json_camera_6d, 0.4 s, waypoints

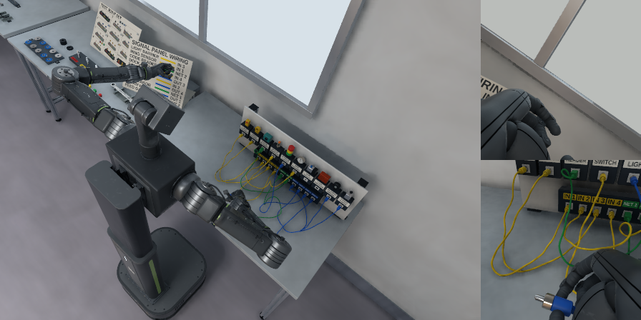R -51 175 1496, -60 17 79, 66 -45 60, 3, tips 14 27 90, 17 47 92, 5 38 53, -9 36 47, -18 35 43. L -325 -425 1528, 92 30 25, -10 79 -61, 14, tips 14 -21 91, 14 -58 91, 5 -37 62, -8 -33 56, -18 -33 50. Base. Camera 1390, 13 -60 -79
{"right": {"position": [-0.051, 0.175, 1.496], "rotation": [-0.456, -0.876, -0.155, 0.662, -0.450, 0.600], "gripper": 0.003, "thumb": [0.014, 0.027, 0.090], "index": [0.017, 0.047, 0.092], "middle": [0.005, 0.038, 0.053], "ring": [-0.009, 0.036, 0.047], "little": [-0.018, 0.035, 0.043]}, "left": {"position": [-0.325, -0.425, 1.528], "rotation": [0.378, -0.535, -0.756, -0.096, 0.789, -0.607], "gripper": 0.014, "thumb": [0.014, -0.021, 0.091], "index": [0.014, -0.058, 0.091], "middle": [0.005, -0.037, 0.062], "ring": [-0.008, -0.033, 0.056], "little": [-0.018, -0.033, 0.050]}, "base": [0.000, 0.000, 0.000]}

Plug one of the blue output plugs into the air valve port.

{"right": {"position": [-0.018, 0.153, 1.453], "rotation": [-0.149, -0.989, 0.019, 0.754, -0.101, 0.649], "gripper": 0.000, "thumb": [0.016, 0.037, 0.085], "index": [0.018, 0.036, 0.085], "middle": [0.005, 0.038, 0.053], "ring": [-0.009, 0.036, 0.047], "little": [-0.018, 0.034, 0.044]}, "left": {"position": [-0.325, -0.424, 1.528], "rotation": [0.378, -0.535, -0.756, -0.096, 0.790, -0.606], "gripper": 0.014, "thumb": [0.014, -0.021, 0.091], "index": [0.014, -0.059, 0.091], "middle": [0.005, -0.037, 0.062], "ring": [-0.008, -0.033, 0.056], "little": [-0.018, -0.033, 0.049]}, "base": [0.000, 0.000, 0.000]}
